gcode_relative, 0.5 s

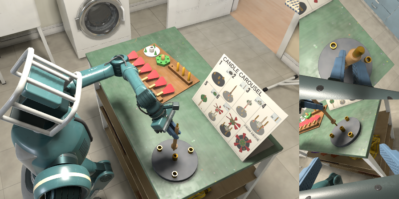R 318 -363 215, 57 65 -50, 58 -75 -31, 110. L 499 -74 198, 49 -41 -77, -64 -77 0, 15. Base. Camera 224 -644 1180, 17 61 -77, 96 -27 0

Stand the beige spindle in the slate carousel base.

T2 G91 G1 X-0.5 Y-18.6 Z-7.4 A-0.2 B-0.5 C0.0 S0.3
